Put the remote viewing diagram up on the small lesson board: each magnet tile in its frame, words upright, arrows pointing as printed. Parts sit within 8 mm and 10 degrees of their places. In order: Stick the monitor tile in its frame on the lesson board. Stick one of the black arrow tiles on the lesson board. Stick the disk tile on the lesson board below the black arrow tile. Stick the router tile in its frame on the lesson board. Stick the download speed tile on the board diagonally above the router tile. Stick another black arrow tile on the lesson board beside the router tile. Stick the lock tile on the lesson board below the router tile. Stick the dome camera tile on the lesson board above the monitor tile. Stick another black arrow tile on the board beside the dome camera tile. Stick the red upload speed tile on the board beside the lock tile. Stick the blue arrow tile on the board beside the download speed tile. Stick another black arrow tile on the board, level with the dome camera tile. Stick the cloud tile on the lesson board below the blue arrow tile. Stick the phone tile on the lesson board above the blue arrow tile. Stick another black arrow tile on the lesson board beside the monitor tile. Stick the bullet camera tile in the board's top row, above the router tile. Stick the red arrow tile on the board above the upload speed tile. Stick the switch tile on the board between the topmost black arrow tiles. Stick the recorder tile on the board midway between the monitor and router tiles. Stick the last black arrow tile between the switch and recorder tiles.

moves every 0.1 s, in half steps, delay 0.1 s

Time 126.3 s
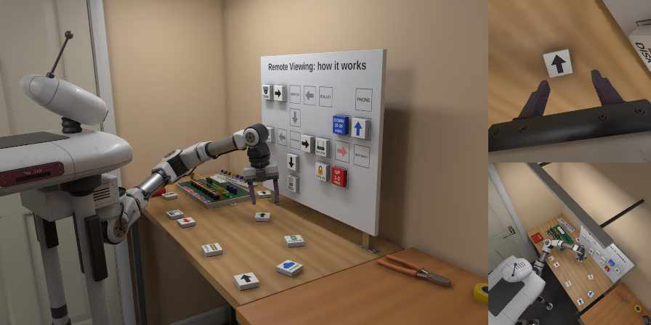C513 R515615581509600502599491492068e435586619

R491528513497504514500e496492499
R497510503
R500502500
hold
R502502501
R500518500503502499500
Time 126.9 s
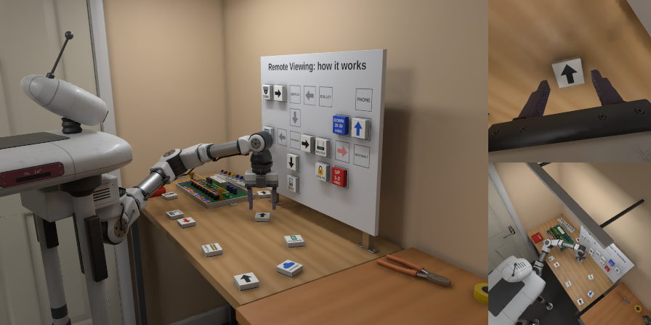C513 R513620584500600499599500489068e434585620

R497536501
R497540501
R500532500
R501518498
hold
